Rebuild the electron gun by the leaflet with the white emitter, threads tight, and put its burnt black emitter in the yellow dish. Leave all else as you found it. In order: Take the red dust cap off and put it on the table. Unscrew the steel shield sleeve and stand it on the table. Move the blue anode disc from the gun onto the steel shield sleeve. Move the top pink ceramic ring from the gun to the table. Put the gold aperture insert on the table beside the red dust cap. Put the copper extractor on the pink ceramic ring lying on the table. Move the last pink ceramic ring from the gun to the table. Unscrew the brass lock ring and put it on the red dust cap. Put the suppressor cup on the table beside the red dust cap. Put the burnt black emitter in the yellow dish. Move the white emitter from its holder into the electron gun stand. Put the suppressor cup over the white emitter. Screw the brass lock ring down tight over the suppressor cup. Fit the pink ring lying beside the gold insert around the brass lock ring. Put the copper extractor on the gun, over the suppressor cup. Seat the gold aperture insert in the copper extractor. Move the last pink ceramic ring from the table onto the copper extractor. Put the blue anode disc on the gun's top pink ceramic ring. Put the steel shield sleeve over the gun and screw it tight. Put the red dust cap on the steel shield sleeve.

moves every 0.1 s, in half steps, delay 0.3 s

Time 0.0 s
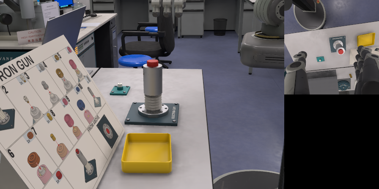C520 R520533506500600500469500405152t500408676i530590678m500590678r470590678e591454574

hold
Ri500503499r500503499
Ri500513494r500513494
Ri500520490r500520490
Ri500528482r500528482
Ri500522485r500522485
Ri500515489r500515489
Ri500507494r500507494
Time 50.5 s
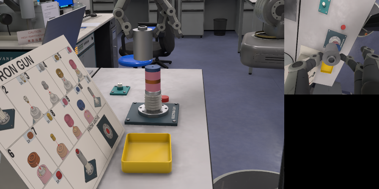C520 R494548496500600500600500509048t500463676i530598675m500534678r470595677e555474576

R418562516500538502500
R424570515500536502500
R432578515500532502500
R443584512500528502500
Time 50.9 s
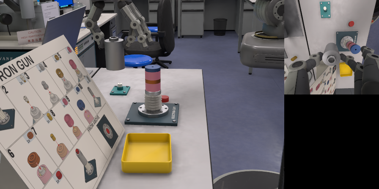C520 R474558500501600500597499476048t500463676i530598675m500534678r470595677e546485569

R460586507500520502500e470552499
R475580506499512504500e472542507
R487560504e484526507
R496540501500502502500
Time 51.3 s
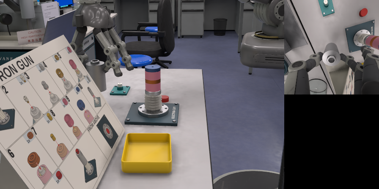C520 R460577503501600500588499453048t500463676i530598675m500534678r470595677e537499565

R500518498
hold
hold
hold
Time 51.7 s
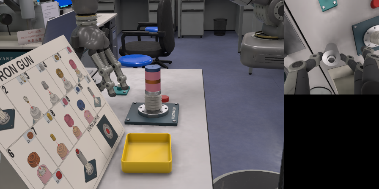C520 R457589503500600501586500450048t500463676i530598675m500534678r470594677e533507565

R502498500
hold
R502500500
R500506500
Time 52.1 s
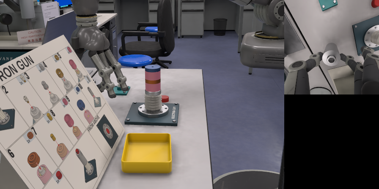C520 R457589503500600500586500450048t500463676i530598675m500534678r470595677e533507565

R500510500
R500510500
R502506502
hold
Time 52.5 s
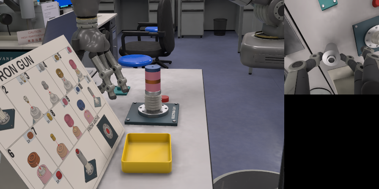C520 R457591503500600500586500450048t500463676i530598675m500534678r470594677e533507565

hold
hold
R500500500t500515496m500477493
Rt500505499m500492498
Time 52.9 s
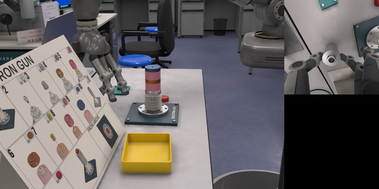C520 R457592503500600500586500450048t500463676i530598675m500534678r470594677e532508565

Rt500499500m500501500
R500496500t500498500m500502500
R502484500t500497500m500503500
R502468498t500496500m500503500
R502450500t500493500i500513492m500506500r500515492
R504436501i500516490r500522487
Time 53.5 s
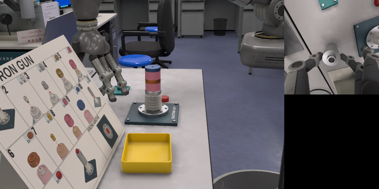C520 R457592504500600500586500450052t500461676i530598675m500536678r470594677e532508565

R519426497t500497500i500516490r500522486
R540422493i500515489r500515489
R563430489t500501500i500512491r500510492
R580442486r500507494
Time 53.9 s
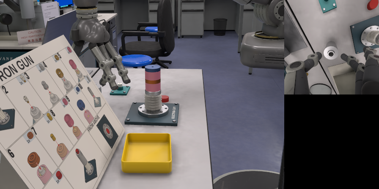C520 R457582503500600500586500450062t500456676i530607670m500541678r470606671e534503565

R591456481i500504496e540436529
R597468482i500502498
R598480483r500501499
R599490481
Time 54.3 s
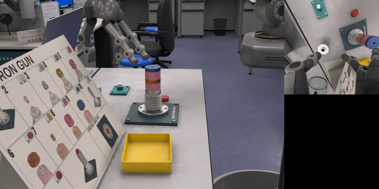C520 R470567501499600500586501450064t500455676i530623659m500542678r470622659e542490568

R591508481
R578526485
R546540492
R517544497
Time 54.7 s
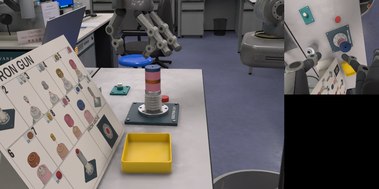C520 R492562497499600500586501450064t500455676i530625657m500542678r470624657e552477574

R504538501
R500528500
R500514500
R500504500
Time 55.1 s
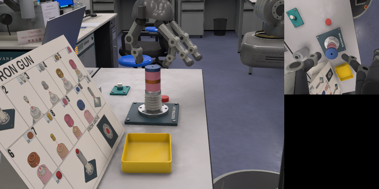C520 R503570495499600501586501450064t500455676i530625657m500542678r470624657e555474575

hold
hold
Rt500504500m500496500
Rt500505500m500495500
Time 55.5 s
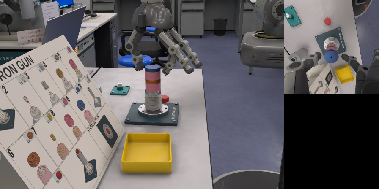C520 R503574494500600500586500450064t500455676i530625657m500542678r470624657e553476574

Rm500495500
Rt500505500m500495500
Rt500505500m500495500
Rt500505500m500495500
Rt500505500m500495500
